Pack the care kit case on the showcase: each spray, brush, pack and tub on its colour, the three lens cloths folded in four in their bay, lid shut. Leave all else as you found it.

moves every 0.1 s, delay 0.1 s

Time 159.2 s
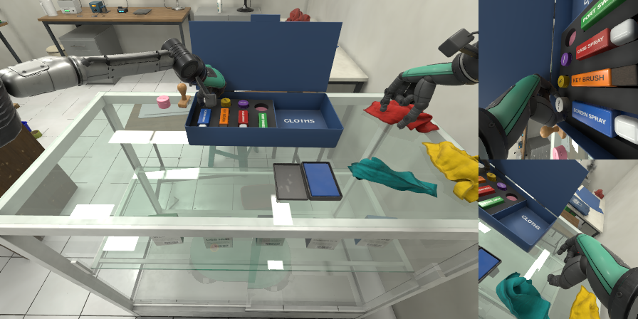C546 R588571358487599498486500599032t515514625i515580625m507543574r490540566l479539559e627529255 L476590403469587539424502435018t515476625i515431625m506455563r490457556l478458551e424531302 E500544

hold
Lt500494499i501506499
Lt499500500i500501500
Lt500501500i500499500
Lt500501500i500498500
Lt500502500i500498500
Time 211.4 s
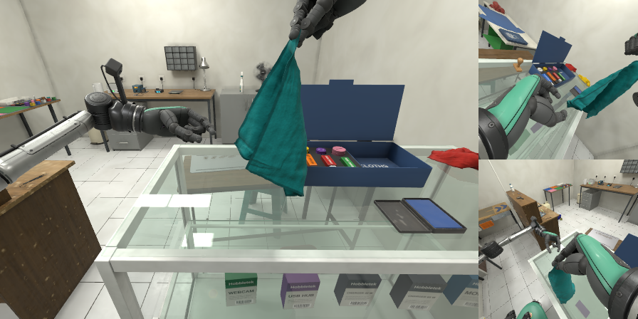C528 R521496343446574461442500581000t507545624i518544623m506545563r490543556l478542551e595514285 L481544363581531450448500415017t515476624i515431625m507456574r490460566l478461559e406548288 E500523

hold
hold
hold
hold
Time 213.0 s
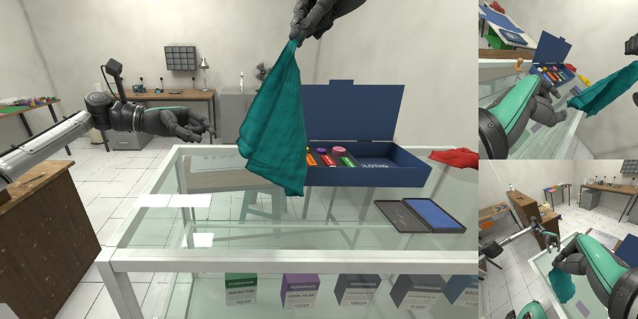C528 R521496343446574461442500581000t507545624i518544623m506545563r490543556l478542551e595514285 L481544363581531450448500415017t515476624i515431625m507456574r490460566l478461559e406548288 E500523

hold
hold
hold
Lt500503501i500495501m499500503
Lt500513502i500486502m499500517
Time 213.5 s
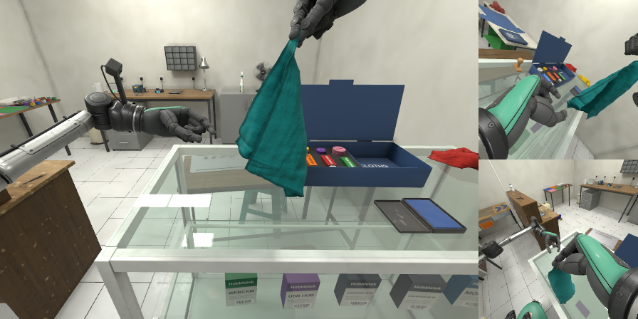C528 R521496343446574461442500581000t507545624i518544623m506545563r490543556l478542551e595514285 L481544363581531450448500415018t514476624i515430626m506456575r490460566l478461559e406548288 E500523

Lt500524501i502476501m498481540
Lt501528499i507472498m499450546
Lt501521498i507480498m500440531
Lt501513498i506489498m502457510
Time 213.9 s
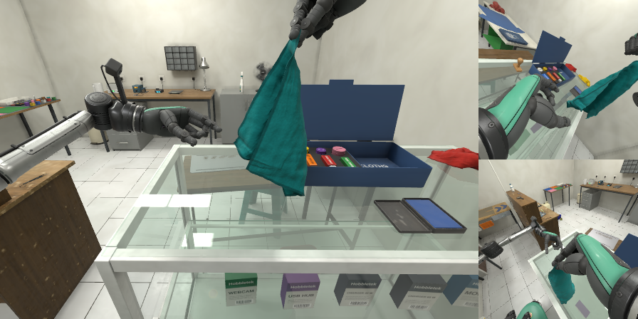C528 R521496343446574461442500581000t507545624i518544623m506545563r490543556l478542551e595514285 L481544363581531450448500415073t515502625i520402626m504425622r490460566l478461559e406548288 E500523

Lt500507498i503495499m502480500
hold
hold
hold
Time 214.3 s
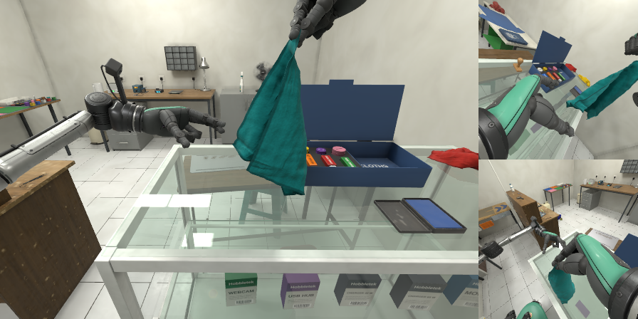C528 R521496343446574461442500581000t507545624i518544623m506545563r490543556l478542551e595514285 L481544363581531450448500415096t515511623i524394624m506394625r490460566l478461559e406548288 E500523

L501500497500499499500t500496501i500501500m500501500
L503500495499498499500t500488501i500506501m500507500
L504500493499497499500t500484501i500511501m500512500
L505501491500497500500t500486501i500514501m500512500
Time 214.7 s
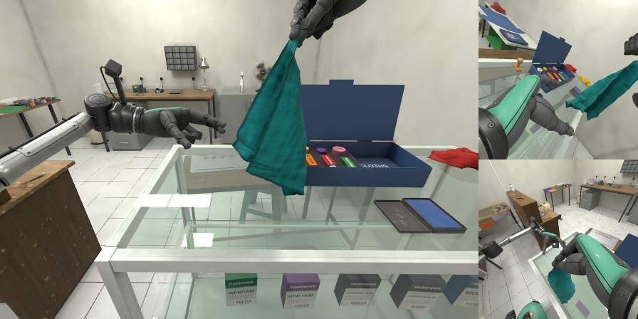C528 R521496343446574461442500581000t507545624i518544623m506545563r490543556l478542551e595514285 L482544362582530452449500414090t515504624i524399625m506398625r490460566l478461559e403549286 E500523

L505501490500496500500t500488500i500512500m500512500
L505501490499496499500t500487500i500511500m500512500
L505501490499496499500t500488500i500511500m500512500
L506501490500496499500t500489500i500511500m500512500
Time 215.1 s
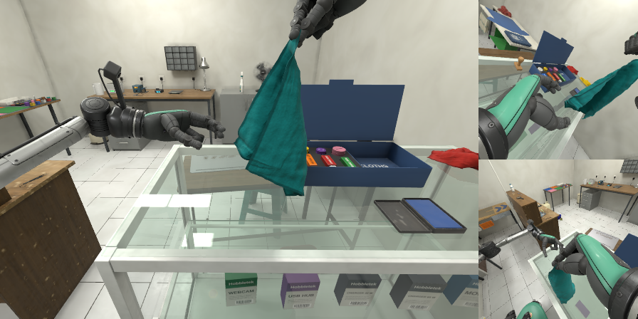C528 R521496343446574461442500581000t507545624i518544623m506545563r490543556l478542551e595514285 L484544358585529456454500411058t515487624i524415626m506414625r490460566l478461559e399551282 E500523

L506501490500496499500t500491500i500512500m500512500
L506501490499496499500t500492500i500511500m500512500
L506501490499496499500t500498499i500502499m500502499r500500499
L506501489500496499500t500501500i500502500m500502500r500499500
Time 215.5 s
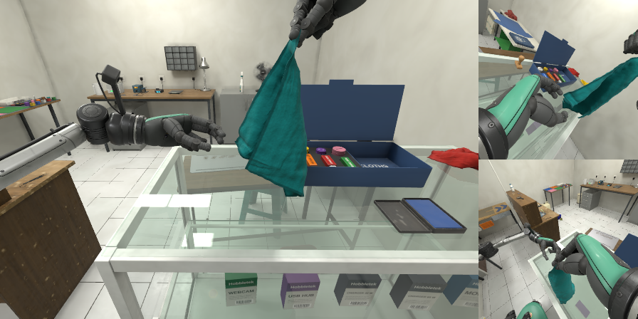C528 R521496343446574461442500581000t507545624i518544623m506545563r490543556l478542551e595514285 L487545354588528461460500408032t515476625i524429626m506429626r490460566l478461559e395552278 E500523

L505501490500496499500t500501500i500502500m500501500r500499500
L505501490499496499500t500495500i499505500m500505500r500500499
L506501490499495499500t500499500i500502500m500502500r500501500
L506501490500495499500t500497500i500502500m500501500
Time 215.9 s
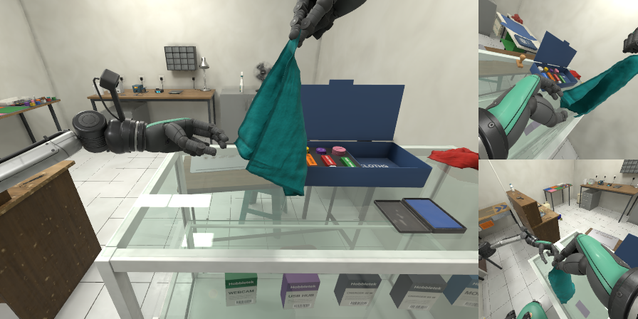C528 R521496343446574461442500581000t507545624i518544623m506545563r490543556l478542551e595514285 L490545350591526468467500406028t515474624i523432625m506431625r490460566l478461559e391552274 E500523

L506501490500496499500t499500500i501500500r500500501
L506501490499496499500t500499500
L507501490499496500500t500501500i500499500
L507501490500497500500
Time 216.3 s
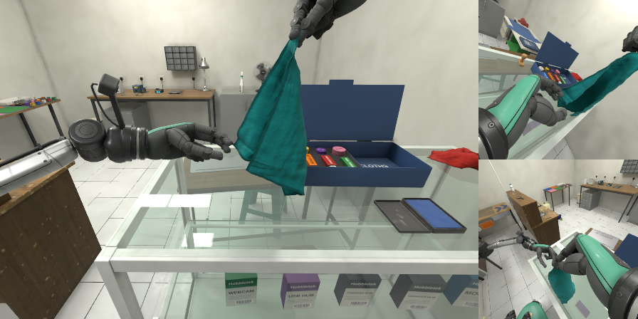C528 R521496343446574461442500581000t507545624i518544623m506545563r490543556l478542551e595514285 L492545346593525473472500404027t515474624i524432625m506431625r490460566l478461559e388551271 E500523

L508502491500497499500
L510503492500497499500
L511502493
L511502494500499500500
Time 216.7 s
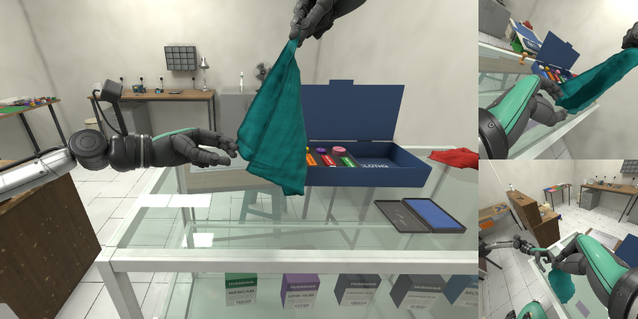C528 R521496343446574461442500581000t507545624i518544623m506545563r490543556l478542551e595514285 L496546343594524477476500403029t515475624i524431625m506431625r490460566l478461559e387549270 E500523

L512503495e501493503
L512502496t500499500e502494504
L512503497
L512503497
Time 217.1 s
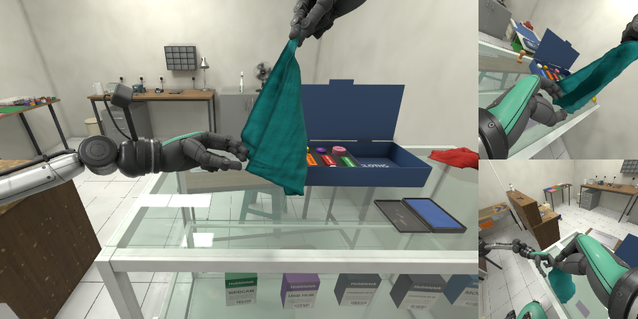C528 R521496343446574461442500581000t507545624i518544623m506545563r490543556l478542551e594514285 L501547341594524477477500403028t515475624i524431625m506431625r490460566l478461559e388548272 E500523

L512503497
L511502497
L509502497
L507501498
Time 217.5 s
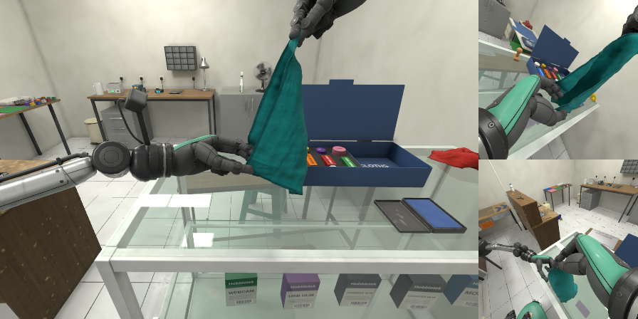C528 R521496343446574461442500581000t507545624i518544623m506545563r490543556l478542551e594514285 L506549340594524477477500403028t515474624i524431625m506431625r490460566l478461559e390547274 E500523

L504501499
hold
hold
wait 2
L500498500t500498500i500503500m500503500
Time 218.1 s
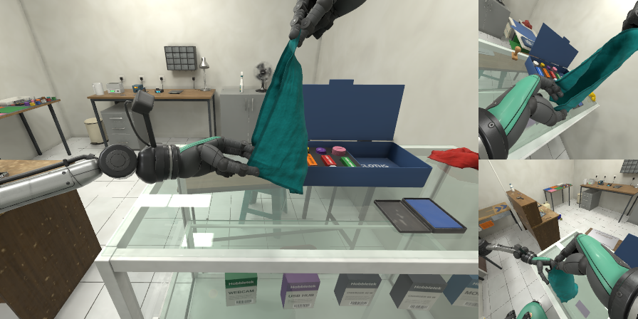C528 R521496343446574461442500581000t507545624i518544623m506545563r490543556l478542551e595514285 L507549340594524477477500403028t515474624i524431625m506431625r490460566l478461559e390546274 E500523

L500497500t500495500i500505500m500505500
Li500505500m500505500
Lt500496500i500505500m500505500
Lt500496500i500505500m500505500
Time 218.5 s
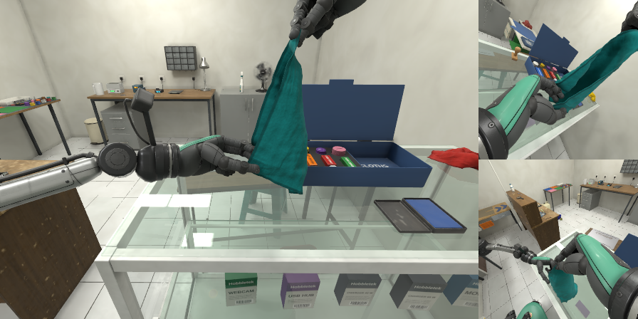C528 R521496343446574461442500581000t507545624i518544623m506545563r490543556l478542551e594514285 L507548340594524477477500403018t515470624i524437626m506437625r490460566l478461559e390546274 E500523

Lt500496500i500505500m500505500
Lt500496500i500506500m500505500
Lt500496500i500506500m500505500
Lt500496500i500506500m500505500
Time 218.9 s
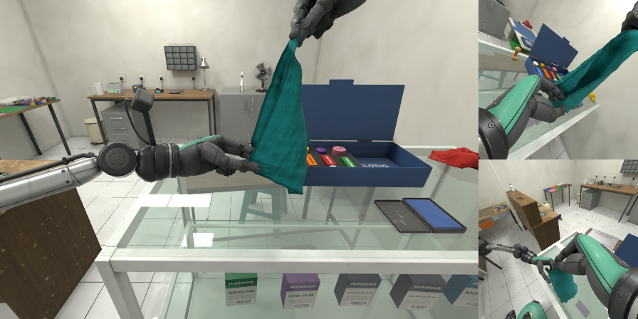C528 R521496343446574461442500581000t507545624i518544623m506545563r490543556l478542551e594514285 L507548340594524477477500403005t515464624i524445626m506444625r490460566l478461559e390546274 E500523

Lt500496500i500506500m500505500
Lt500495500i500506499m500505500
Lt500495500i499506498m500505500
Lt500495500m500506500
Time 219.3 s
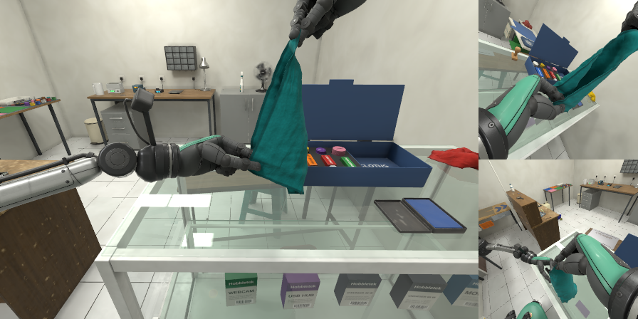C528 R521496343446574461442500581000t507545624i518544623m506545563r490543556l478542551e594514285 L507548340594524477477500403000t515461625i524450625m506448626r490460566l478461559e390546274 E500523

Lt500493499
Li499502500m499503498r500500499
Lt501488496i498505499m499506496r500500498l501500499
Lt501483494i498508498m499509495r500500497l501500497
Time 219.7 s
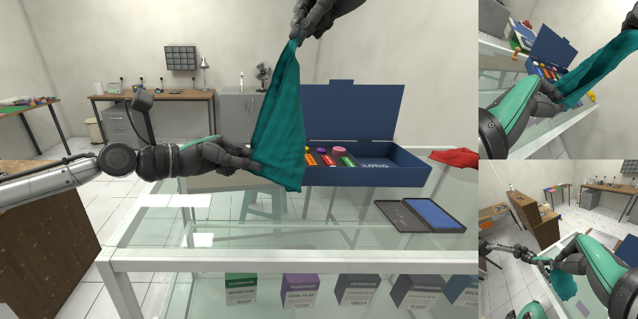C528 R521496343446574461442500581000t507545624i518544623m506545563r490543556l478542551e594514285 L507548340594524477477500403000t514461625i524450626m506449627r490460565l479461559e390546274 E500523

Lt502483494r500500497
Lr500500497l501500497
Li497507497r500500497
Lr500500497l500500498
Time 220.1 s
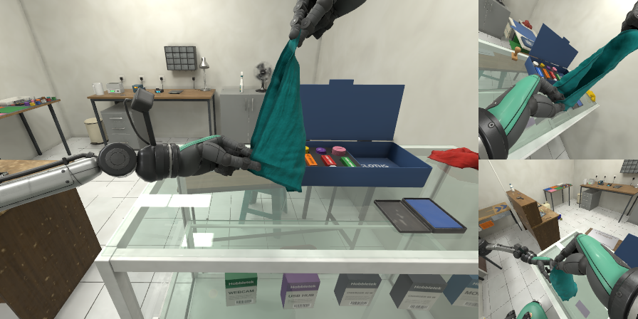C528 R521496343446574461442500581000t507545624i518544623m506545563r490543556l478542551e594514285 L507548340594524477477500403000t515460625i525450625m507449627r490460562l479461555e390546274 E500523

Lr500500497l500500498
Ll500500498
Lr500499497l500499498
L499499500l500499498
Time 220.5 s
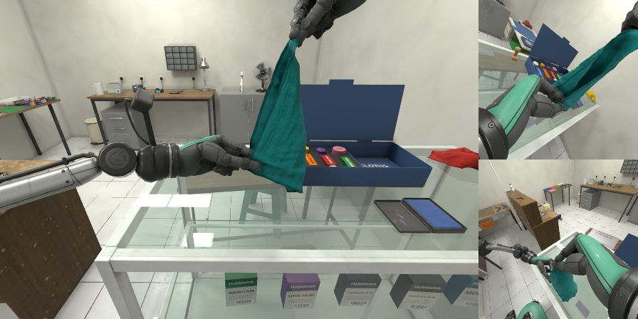C528 R521496343446574461442500581000t507545624i518544623m506545563r490543556l478542551e594514285 L507548340594524477477500403000t515460625i524450625m507449627r490460559l479460553e390546274 E500523

R501500500 L498499500500500501500
R501501501500501500500 L495498501500499502500r499499499l500499499
R502502502500503500500 L492497502500499502500
R503503503500504500500 L490496503500499503500r500499499l500499499
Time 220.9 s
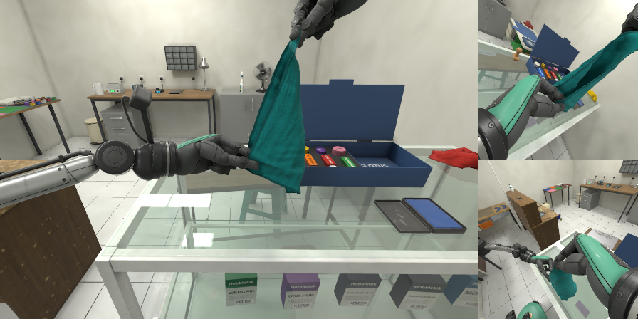C528 R521496344445574462444500583000t507545624i518544623m506545563r490543556l478542551e595514285 L505548340594526478478500403000t515460625i524450625m507449627r490459557l478459551e390545273 E500523

R503504503500504501500 L487495504500498504500r500498499
R503505504500505501500 L485493505501498505500
R503506504500506500500 L483491505501498505500
R503507505499507500500 L482490505501498506500
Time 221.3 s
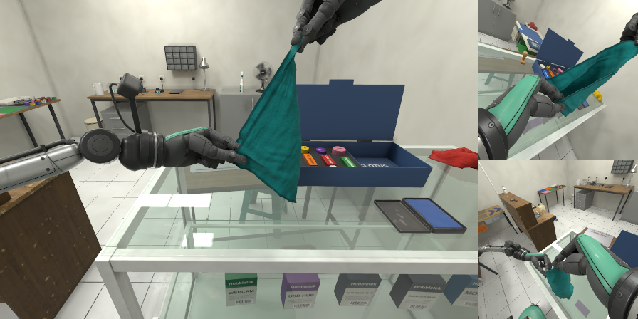C528 R522499346441574467451500587000t507545624i518544623m506545563r490543556l478542551e598515284 L498545343593533481481499402000t515460625i524450625m507450627r490457556l478458551e387542271 E500523

R503508505499507501500 L480489506501497507500
R503509506500508501500 L480488507501497507500e495488493
R502510506500508501500 L480487508501497507500e496488494
R501511506500508501500e510502493 L480486508501497508500e496489495
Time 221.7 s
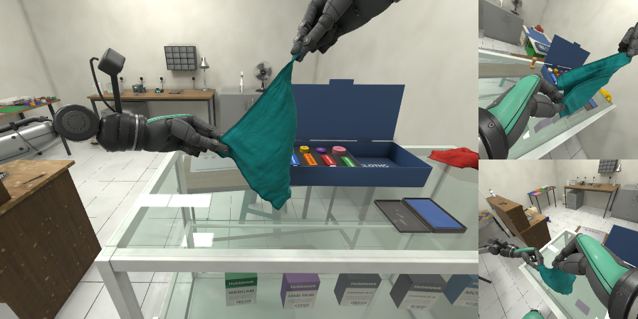C528 R523503349437573474461500592000t507545624i518544623m506545563r490543556l478542551e602517282 L489540346589543486485498401000t515460625i524450625m507450627r490457556l478458551e386537268 E500523

R500512506500509500500 L480485508501496508500e499490497
R499512506500509500500 L480484509501496508500e499489497
R498514506500509501500 L481485508501497508500
R498513506500509501500 L483484509501497508500
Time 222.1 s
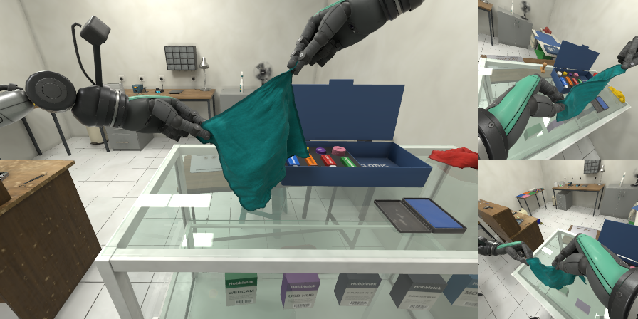C528 R522508352433572481472499596000t507545624i518544623m506545563r490543556l478542551e605519279 L481535349585552491490498401000t515460625i524450625m507450627r490457556l478458551e385533267 E500523

R498513506500509501500 L484484509501497508500
R497513506499508500500 L485484508501497507500
R496513506499508500500 L485485507501497507500
R496512505500508501500 L486486507501497507500
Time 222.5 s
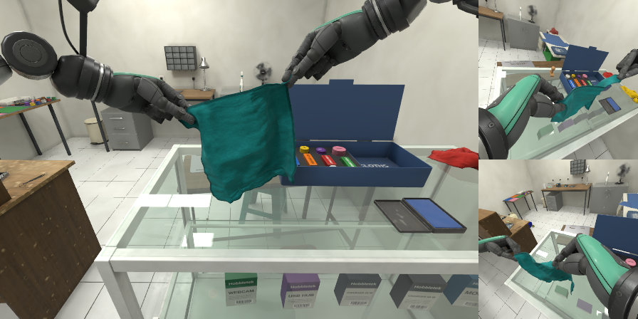C528 R521513355431572489484500599000t507545624i518544623m506546563r490543556l478542551e607520278 L474529353579561495495498400000t515460625i524450625m507450626r490457556l478458551e386530268 E500523

R496512505500507501500 L488486507501497507500
R496511504500506500500 L490487506501497506500
R496509504500506500500 L492488506501497505500
R496508503500505500500 L493489505501498504500
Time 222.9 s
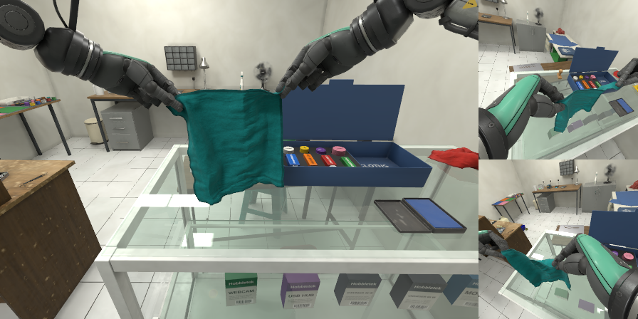C528 R519518357430571495493500600000t507545624i518544623m506546563r490543556l478542551e608521277 L470524356574567499499499400000t515460625i524450625m507450626r490457556l478458551e388526269 E500523

R496506502500504501500 L494491504501499504500
R497506502500503500500 L495493502500499503500
R499504502500502500500 L497495502500499502500
R499502501500501500500
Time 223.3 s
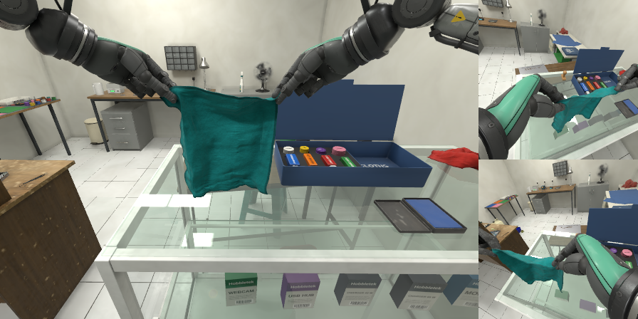C528 R518520358429571499498500600000t507545624i518544623m506546563r490543556l478542551e608521277 L467521357571571500501499400000t515460625i524450625m507450626r490457556l478458551e389524270 E500523

R499500500500501500500 L500499500
hold
hold
hold
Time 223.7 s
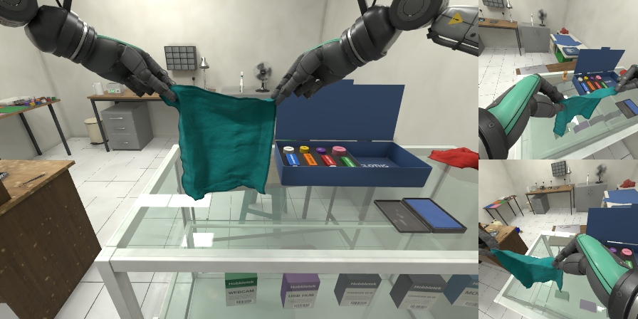C528 R518521358429571499499500600000t507545624i518544623m506546563r490543556l478542551e608521277 L467521357571571500501500400000t515460625i524450625m507450626r490457556l478458551e389524270 E500523

hold
hold
hold
hold
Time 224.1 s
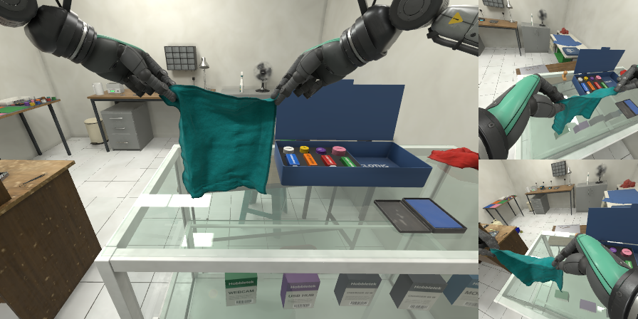C528 R518521358429571499499500600000t507545624i518544623m506546563r490543556l478542551e608521277 L467521357571571500501500400000t515460625i524450625m507450626r490457556l478458551e389524270 E500523

hold
hold
hold
hold
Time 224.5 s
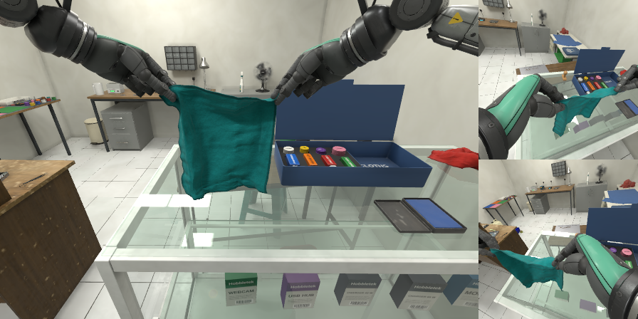C528 R518521358429571499499500600000t507545624i518544623m506546563r490543556l478542551e608521277 L467521357571571500501500400000t515460625i524450625m507450626r490457556l478458551e389524270 E500523

hold
hold
hold
hold
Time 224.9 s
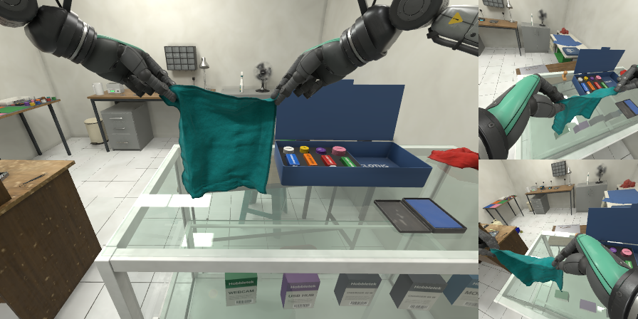C528 R518521358429571499499500600000t507545624i518544623m506546563r490543556l478542551e608521277 L467521357571571500501500400000t515460625i524450625m507450626r490457556l478458551e389524270 E500523

hold
hold
hold
hold
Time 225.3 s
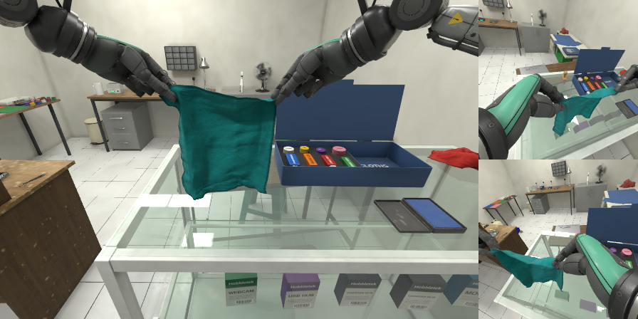C528 R518521358429571499499500600000t507545624i518544623m506546563r490543556l478542551e608521277 L467521357571571500501500400000t515460625i524450625m507450626r490457556l478458551e389524270 E500523

hold
R499500499 L499500500500500502500
R498500500500500499500 L498500500500500504500
R496501500 L496500500500500506500
R495501500500500498500 L495500500500500507500
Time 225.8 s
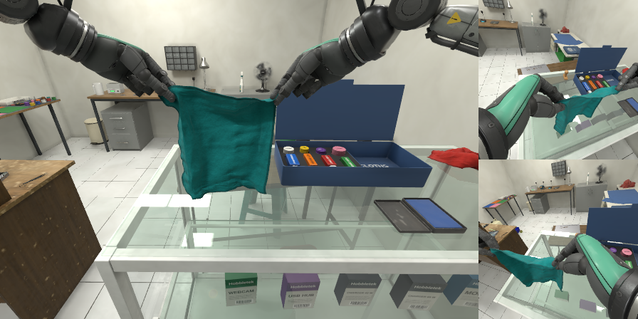C528 R517521358430571499499500600000t507545624i518544623m506546563r490543556l478542551e607521278 L466521358567574500501499400000t515460625i524450625m507450626r490457556l478458551e390523270 E500523

R494503500500500497500 L495502500501500509500
R493504500500500497500 L495505500501500510500e503491500
R493506500500500497500 L494508501500500511500
R494507501500500496500 L494508501500500510500
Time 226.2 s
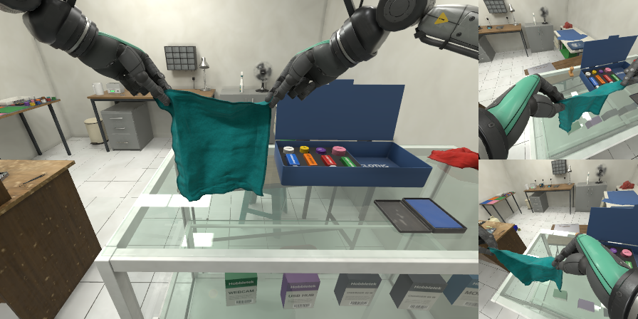C528 R514523358433574499499500600000t507545624i518544623m506546563r490543556l478542551e606520279 L463523358556583500501500400000t515460625i524450625m507450626r490457556l478458551e391520271 E500523

R494509502500500496500 L495510502500500510500
R495510502500500496500 L496512502500499510500
R495511502500500495500 L496513503500499510500
R496513504500500495500 L497514504500500509500
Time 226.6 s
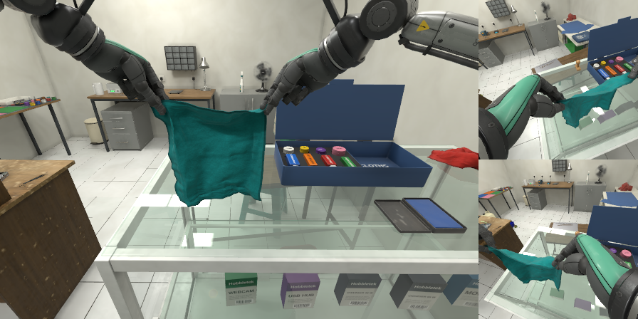C528 R512527359438578499499500600000t507545624i518544623m506546563r490543556l478542551e603519281 L461528359544590501501500400000t515460625i524450625m507450626r490457556l478458551e392519272 E500523

R496517508500500495500 L497518508500500509500
R497522512500500494500e491498507 L497523513500500509500
R498523515500501495500 L498525516500500507500
R499523516500501496500 L499524517500500504500
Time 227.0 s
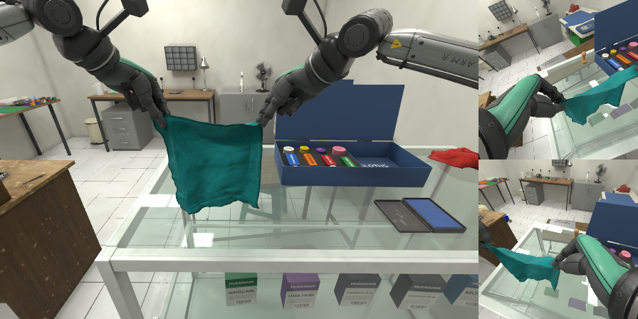C528 R511536364444583499499500600000t507545624i518544623m506546563r490543556l478542551e600519283 L459538363533595500501500400000t515460625i524450625m507450626r490457556l478458551e395520275 E500523

R499523517500500496500 L500522516
R499521517 L500521517
R500520517500500497500 L500520518
R500520518 L500520518
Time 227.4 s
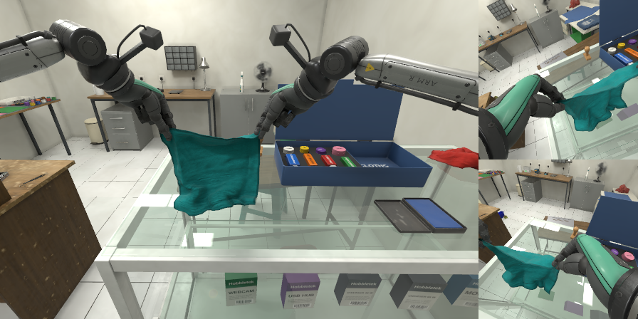C528 R511546372448586499499501600000t507545624i518544623m506546563r490543556l478542551e596522287 L459548372531595500501499400000t515460625i524450625m507450626r490457556l478458551e397523279 E500523

R500520519500500498500 L500520519e508502508
R500519519 L501519520e510503510
R501518519501501499500 L500518520
R500519520 L500518519
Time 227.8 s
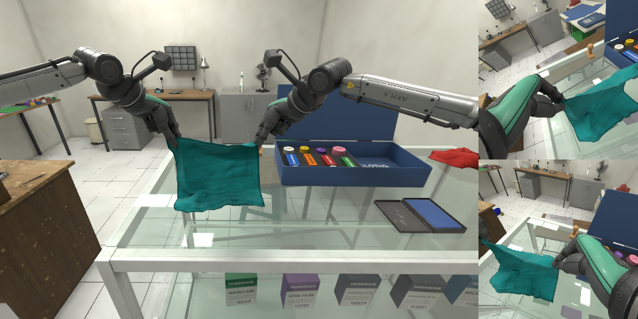C528 R511554379450586499499500600000t507545624i518544623m506546563r490543556l478542551e592525291 L459556379531595500501499400000t515460625i524450625m507450626r490457556l478458551e401526283 E500523

R500519520 L500518520
R500518520499500500500 L500517520500500500500
R500517521498500500500 L500518521499500500500
R501517521498500500500 L500517522498500500500
